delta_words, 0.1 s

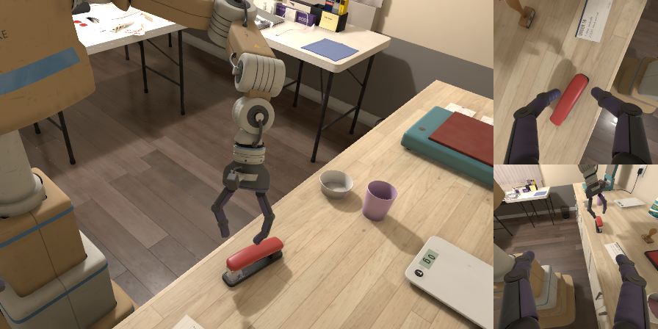R -344 450 358, 63 46 63, 66 12 -75, 126, tips 0 -74 146, 0 74 147. L 30 588 529, -3 90 -43, -95 11 30, 48, tips 0 33 146, 0 -32 147. Camera 701, 4 62 79, 100 -7 0

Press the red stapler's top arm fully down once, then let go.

R right 0 tipaway 0 L down 4 near 3 close 10t500495500i500506500
